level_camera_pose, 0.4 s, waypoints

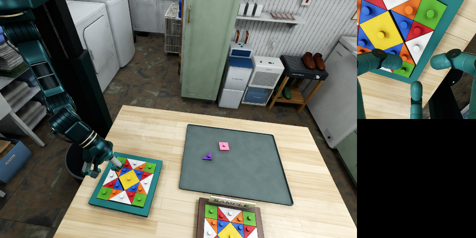R -251 626 329, 0 100 -1, -95 0 30, 43, tips 0 -30 137, 26 15 136, -26 15 137. Base. Camera 732, 3 73 69, 100 -4 0
R437657332500600499405500530043t500500500i500500500m500500500 B500500500

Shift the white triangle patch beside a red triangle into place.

R440641330500600500405500530044t500499500i501500500m499500500
